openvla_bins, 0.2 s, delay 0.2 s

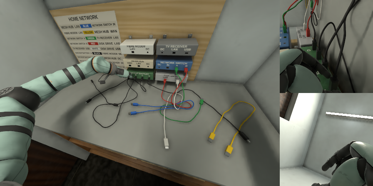R 112 -323 -44, -55 -77 33, -36 -13 -92, 16, tips 13 20 104, 13 60 105, 6 36 62. L -72 -102 600, 23 6 97, -97 -11 23, 15, tips 13 -20 104, 13 -59 105, 5 -36 60. Base. Head 17 27. Camera 414, -9 -71 -70

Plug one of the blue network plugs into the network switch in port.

128 128 128 128 128 128 50 128 128 128 128 128 128 128 128 128 121 129 105 128 128 128 48 128 128 128 128 128 128 128 128 129 128 128 128 128 128
